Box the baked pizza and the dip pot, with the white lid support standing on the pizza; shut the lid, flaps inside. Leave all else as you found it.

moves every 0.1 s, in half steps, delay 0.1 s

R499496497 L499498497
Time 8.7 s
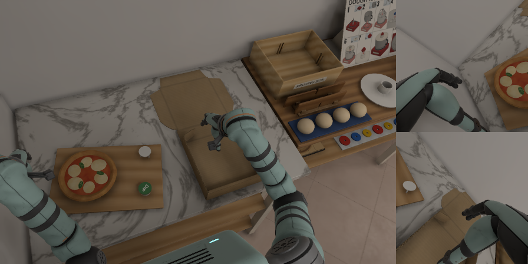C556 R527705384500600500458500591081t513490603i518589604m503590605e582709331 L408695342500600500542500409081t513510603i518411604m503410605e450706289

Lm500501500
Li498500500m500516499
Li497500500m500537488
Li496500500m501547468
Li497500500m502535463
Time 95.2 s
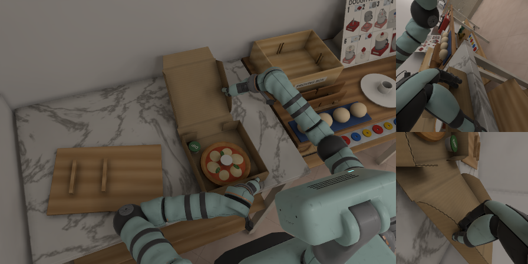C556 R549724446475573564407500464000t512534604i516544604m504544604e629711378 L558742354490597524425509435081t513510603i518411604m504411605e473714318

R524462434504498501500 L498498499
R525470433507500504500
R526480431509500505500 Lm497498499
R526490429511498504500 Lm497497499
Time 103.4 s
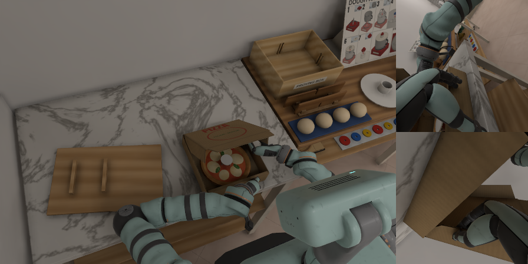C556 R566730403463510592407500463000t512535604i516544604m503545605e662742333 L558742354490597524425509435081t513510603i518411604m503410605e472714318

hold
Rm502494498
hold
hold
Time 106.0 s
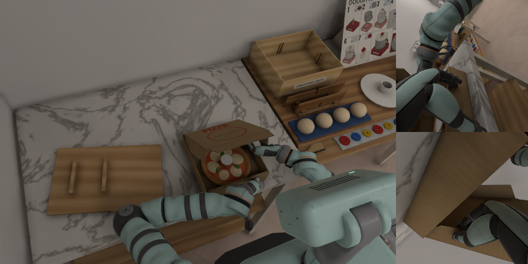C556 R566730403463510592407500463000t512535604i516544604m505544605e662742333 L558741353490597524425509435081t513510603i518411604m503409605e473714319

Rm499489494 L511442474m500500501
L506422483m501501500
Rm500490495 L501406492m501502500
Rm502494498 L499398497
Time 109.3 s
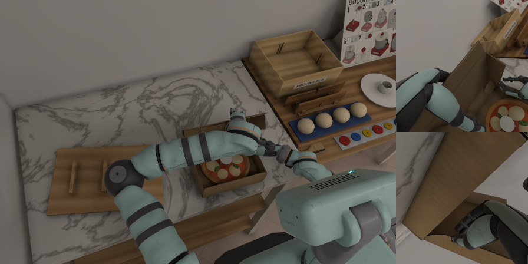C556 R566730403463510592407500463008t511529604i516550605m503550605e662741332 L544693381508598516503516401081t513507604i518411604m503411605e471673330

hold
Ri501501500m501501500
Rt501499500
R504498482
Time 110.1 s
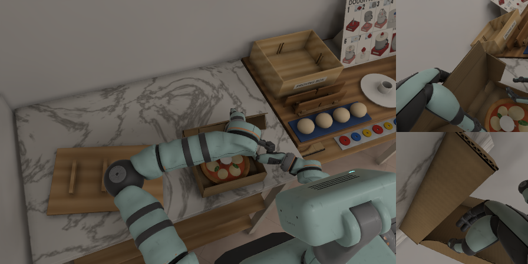C556 R569730394463510592407500463024t513521604i517557605m504557605e664742326 L544693380508598516502516401081t513510603i518411604m503411605e471673330

R526498441
R541498467500500500500
R559498501498500499500
R554494535487500495500
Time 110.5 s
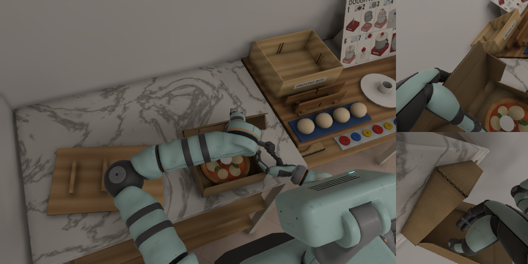C556 R579730386463511592407500463024t513521604i517557605m504557605e675737315 L544693380508598517502516401081t513510603i518411604m503411605e471673330

R533486564468502489500
R512480582453504484500
R497478588448504480500e488436640
R489476589444504479500e475420641 L500512487502502501500
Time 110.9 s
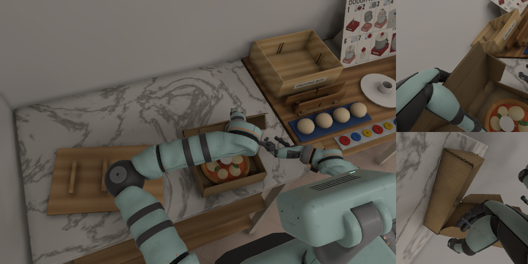C556 R583728403468543584406499465024t513521604i517557605m504557605e679724339 L544693381508598516502516401081t513510603i518411604m503411605e471673330

R485478588442504478500e462412635 L503536472504504501500
R473482584444504479500e438420625 L507554460506506502500
R453488581444502479500e408438614 L508562458508508503500
R434496575446500479500e382452604 L508564458508506503500
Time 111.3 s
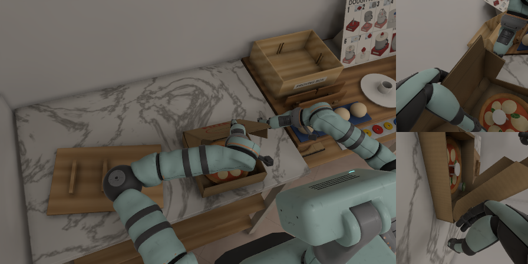C556 R578727422480580557405500468024t513521604i517557605m504557605e666707366 L545704374507598521498521402081t513510603i518410604m503411605e469681328

R419504563450498481500 L509566461509502503500
R409510551455496483500 L510568465509502503500
R402514540460498486500 L509570467509502503500
R398518514470498490500 L508570471509500503500i500502501
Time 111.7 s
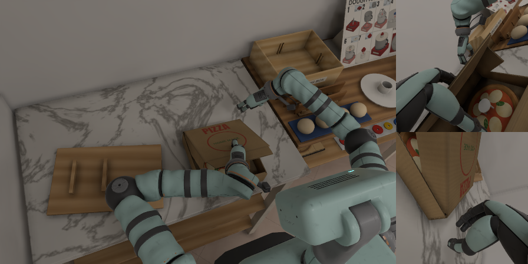C556 R562730433490595528406500466024t513521604i517557605m504557605e643700380 L547718368505596527496528404081t513510603i518409604m503410605e470690327

R400522483484498492500 L506566477508500503500
R405526461495500496500 L506548483503500503500i500504501
R412526453500500500500 L503520492t499500500m500502501
R435518457 Lm500503501
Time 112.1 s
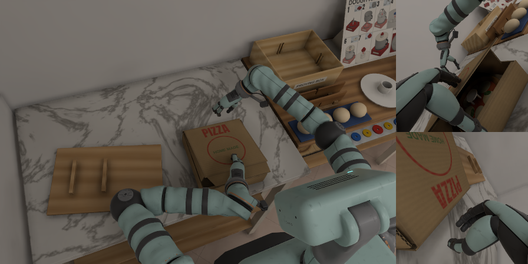C556 R539736428495599516406501465024t513521604i517557605m504557605e616699382 L548730364503594533496533406081t513511603i518409603m503408604e472703324

R461514466 Li500505502
R484512473 Lm500504501
R500508477 Li499506502
R504504482 Lm500505502
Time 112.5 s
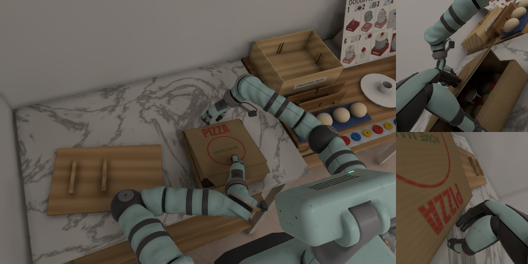C556 R534739421495598517406501465024t513521604i517557605m504557605e615701381 L548730364503594533496533406081t513512603i518410604m503409605e472703324

Lt499498500i500506501m500505501
Lt499498501i500505501m500504501
Lt499497501
Ri502501500 Li500504501
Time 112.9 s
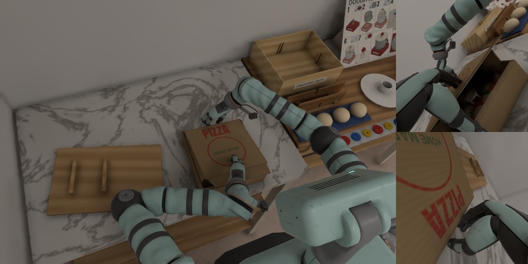C556 R534739421494598517406500466024t513521604i517557605m504557605e616702381 L548730364503594533496533406081t513512603i518412604m503411606e472703324

Li500506501
Li500507502
L499500496t499496501i500509502
L501502490494502498500i499510503m500502500
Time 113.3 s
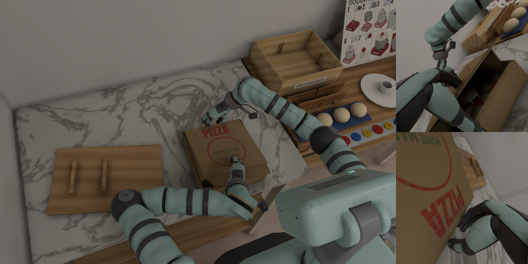C556 R534739421494598516406500466024t513521604i517557605m504557605e616702381 L548730363503594533496533406081t513511603i518413604m503411606e472703324

Ri502501501 L503502486487502495500i499511503
L503498486479502493500
L503496491473500493500i500509502m500499500
R503500497 L502496494469500492500i500506501m500498500
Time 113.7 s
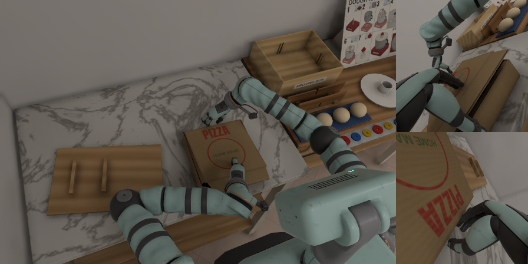C556 R534739421494598516406500466024t513521604i519558606m504557605e616702381 L549730361507598520496520402080t512509603i517421607m503413606e471701324

L501498496468500489500i500503500
Ri500500499 L500498500470500490500t500500499i501500500
L499496504470500490500t501501500i501498500
Ri499500500 L498494506470500490500t501502500i501498500
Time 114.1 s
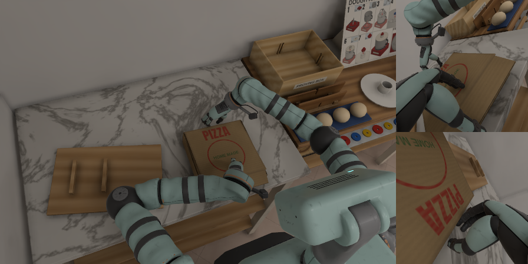C556 R534740421494598516406501465024t513521604i519558605m504557605e616702381 L549731360514599500497500400079t512508603i517423607m503411606e470698324

L498496506475500492500i500492498
L498498506481500494500i500490498
L498498506489500496500i500491498
Li500495499
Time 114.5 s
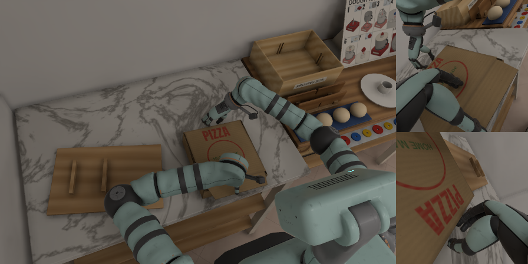C556 R534740421495598517406501465024t513521604i518558606m504557605e616702381 L549730362520596482496482402081t513510603i518413605m504411606e469696325

Li500498499m500499499
hold
hold
Ri500499499 L498498499506500502500
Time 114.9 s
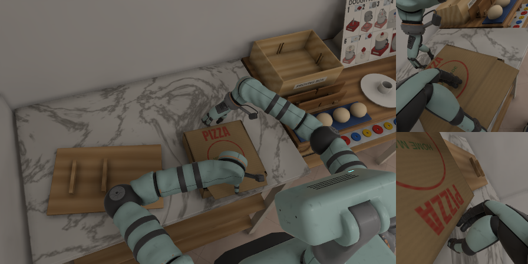C556 R534740421495598517406501465024t513521604i518558606m504557605e616702381 L549730362520596481496482402081t513510603i518411604m504410605e469696325

L496498505513500505500
L497498508519500506500
L497498508523500508500
L499500504526500509500m500500501
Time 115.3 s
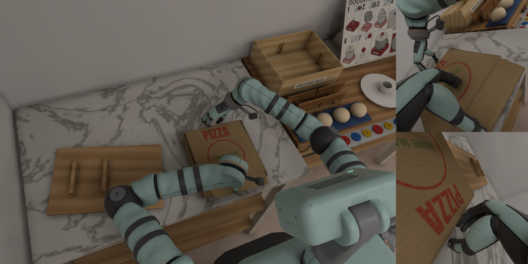C556 R534740421495598517406501465024t513521604i518557605m504557605e616702381 L548730364516599494497495400081t513510603i518411604m503410605e469697324

L501500498528500510500
Ri499501501 L503500492530500510500
L503498491530500510500
L504496489530500510500
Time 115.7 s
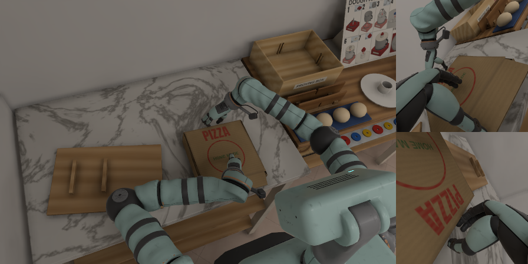C556 R534740421495598517406501465024t513521604i517558605m504557605e616702381 L548731364508598517496517402081t513510603i518411604m503410606e470701324

L504496489530500510500
Ri501499500 L503496491523500508500
Lt499500500
hold
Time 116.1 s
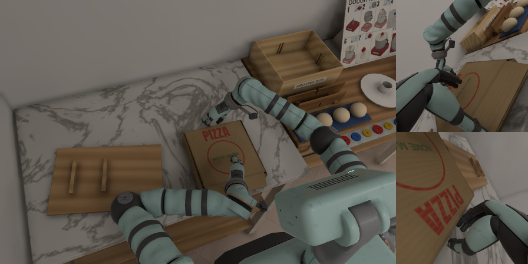C556 R534740421495598517406501465024t513521604i518558606m504557605e616702381 L548730363503595532495532405081t513510603i518411604m503410606e471705323

hold
R501496496 L503516492e497502497
R502496494 L503532491503500499500
R502498494500502500500 L503532491508500503500t500501500
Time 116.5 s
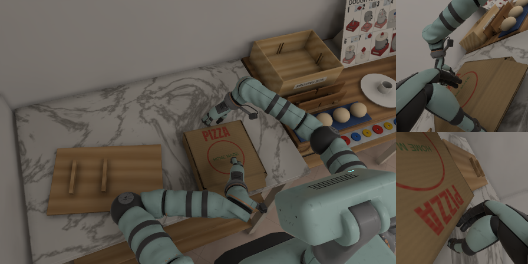C556 R534740421495598517406501465024t513521604i518557606m504557605e616702381 L548733363503595532495532405081t512510603i518411604m503410606e472705323

R501498496i500500499 L503526491513500505500
L503520491511500504500t502503499
L502518488508500503500
Ri500501500 L505510487
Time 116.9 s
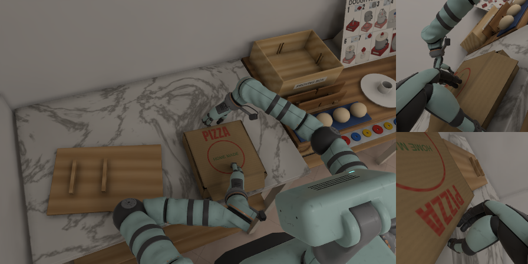C556 R534740420495598517406501466024t513521604i518557605m504557605e616702381 L549738361501592538494538408081t513513602i518411604m503410606e473710321

L506500481
L505492485494500498500t500499500
L503486492487500495500e494486506
Ri500501501 L500484500483500494500t499499500
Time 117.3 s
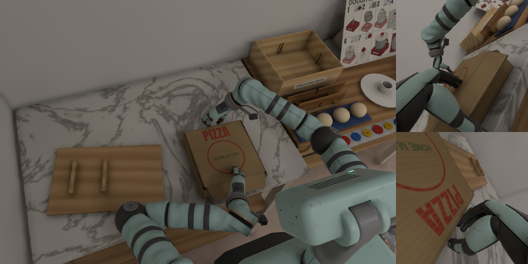C556 R534740420495598517406501466024t513521604i517557605m504557605e617702381 L550738358502594535495535406081t513511603i518411604m503410606e473712320

L498484506483500494500
L497488509492500497500
Ri501500500 L496492511506500502500
L496492511513500505500
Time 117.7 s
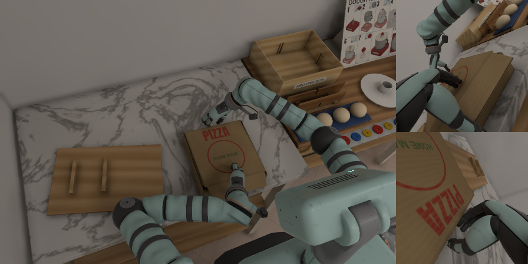C556 R534740420495598516406501466024t513521604i518558606m504557605e617702381 L549736360504595530495530405081t512511603i518411604m503410606e472709321

L495490513517500506500
L495488515520500505500t500499501
L494486517521500505500
Ri501500500 L494482519521500507500t498495502
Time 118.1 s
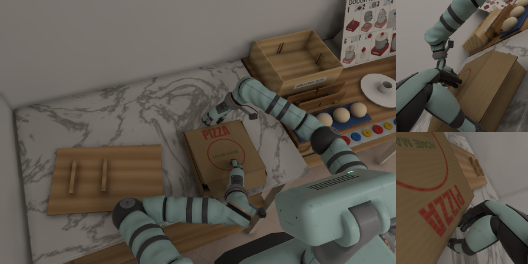C556 R534740421495598517406501467024t513521604i517558605m504557605e616702381 L548734364500591542494542410081t515518600i518411604m503410606e472709321

L494478519519500506500t497490503e496480507
L494478517513500505500t497488504
L495478515508500503500t497488504
L494482517t497490503
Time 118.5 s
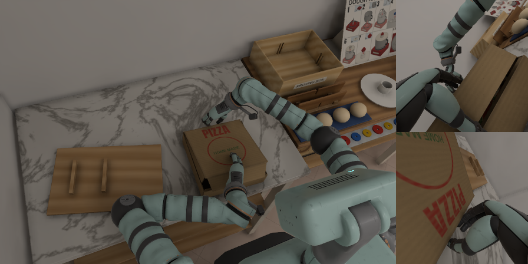C556 R534740421495598517406501467024t513521604i517558605m504557605e616702381 L547729368497586551492550414081t513512603i518411604m503410606e472706322

L494488519498500499500
L493494521496500499500
L494498519494500498500
L495502513487500495500e490474505
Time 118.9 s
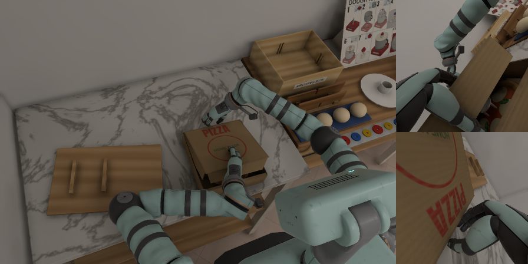C556 R534740421495598517406501466024t513521604i517558605m504557605e616702381 L546728372498587549493549413081t512508604i518410604m503410606e470704323

Ri502500500 L496506511479500493500t500496501
L497508509474500491500
L497510508469500492500t500497501i500503501m500502500
L498510506467500491500
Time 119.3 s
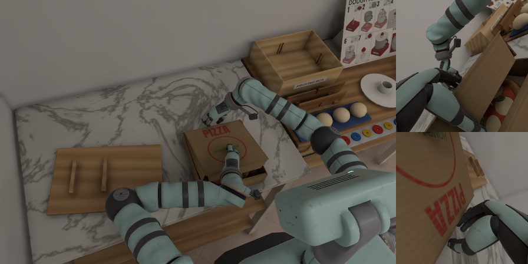C556 R534740421495598517406501466024t513521604i518558605m504557605e616702381 L545730374503594534495535406081t513508604i518409603m503409605e469699324

L497512503468500489500i500504501
Ri501500500 L497512501466500488500i500505501m500504501
L501510496465502490500i499506501m500505501e496476505
L503506492465502490500t497492502i499506502m500506502
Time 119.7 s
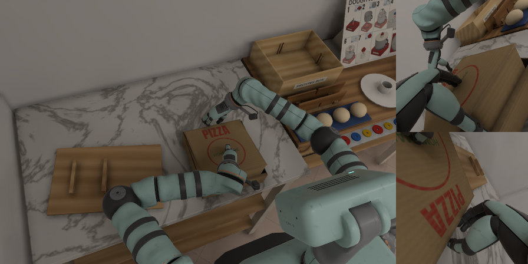C556 R534740421495598517406501467024t513521604i518557605m504557605e616702381 L545733373511599511497511401081t514511603i518413604m504408604e468694324

Ri501500500 L504502489467500491500t497493502i500503502
L505500485473500493500i500498501m500506502
L505498485479500493500t499500500i500496500
L501498490487500495500t501504499i500497499
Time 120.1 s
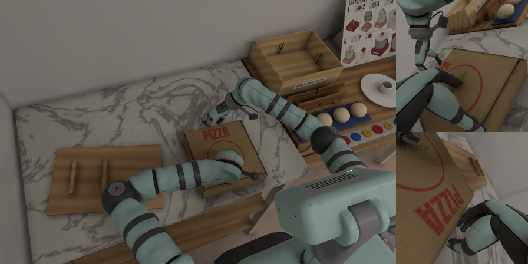C556 R534740420495598516406501466024t513521604i519557605m504557605e617702381 L546733370517598491497492400080t512505605i518413605m504412606e467691325

Lt501505498m500502500
Lt501504499
Lm499501500
Ri499500500
hold
L501498498m499500500
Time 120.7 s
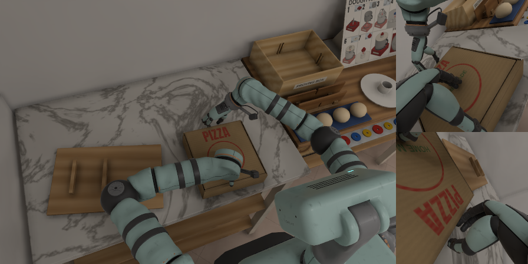C556 R534740420495598517406501466024t513521604i518557605m504557605e617702381 L546733369518598489496489401081t513510603i518411604m503412605e467691325

hold
R501498498
R500498500
hold
Lm500499500
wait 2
R495494513t500494500i500506500m500506500 L499476497
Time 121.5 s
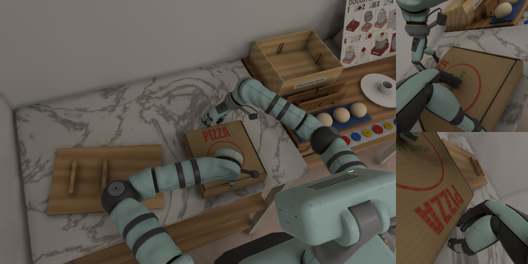C556 R534740421495598517406501466024t513521604i518558605m504557605e616702381 L546733369518598489496489401081t513510603i518411604m503411605e467691325

R493486527t500489500i500512500m500512500 L493454496502500501500m500499500
R495456521t500484500i500516500m500516500 L471452492504502506500
R505430510500504500500t500482500i500517500m500517500 L444458485509504510500
R535428503497516501500t500482500i500518500m500518500 L424462480513506513500
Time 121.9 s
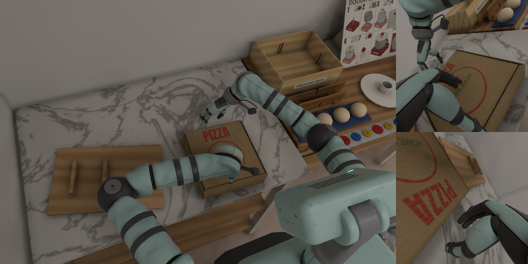C556 R533734425495599516406500466050t513509605i518571606m504571605e613697383 L541725369515598491496492400081t513510603i518411604m503410605e462684322

R564438499495528502500t500484499i500513500m500516500 L414468479514508515500
R585452499493536502500i500509498 L414470479516508516500
R592462502492538504500 L416470480516506516500
R593468500492540504500 L424474482512504515500
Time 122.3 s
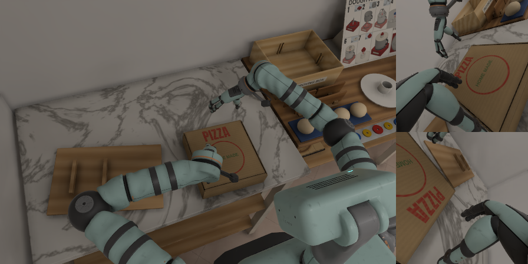C556 R548722426497599514401498488081t513491604i518588605m504589606e633694384 L522719365504600503491503400081t513510603i518411604m503410605e449679306

R591470499490540503500 L437480485509504511500
R582474501492534504500t500499500 L465488490
R565478501493528502500 L491494497501500503500
R536486500496516501500 L500498500
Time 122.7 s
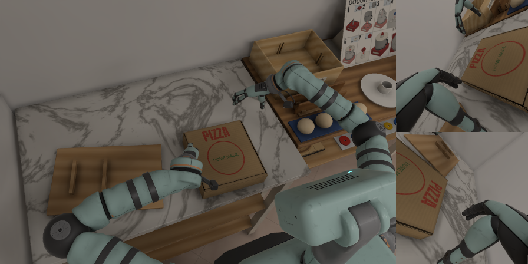C556 R566716426497599510401495516081t513489603i518589604m504589606e650691380 L511715363498600508488508401081t513510603i518411604m503410605e445676298

R511494499
hold
hold
hold
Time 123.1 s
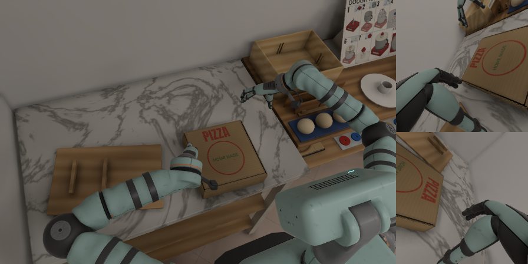C556 R569715427497600508402495521081t513489603i518589604m504589606e652690379 L511715363497600508488508401081t513510603i518411604m503410605e445676298

R501496496
hold
hold
hold
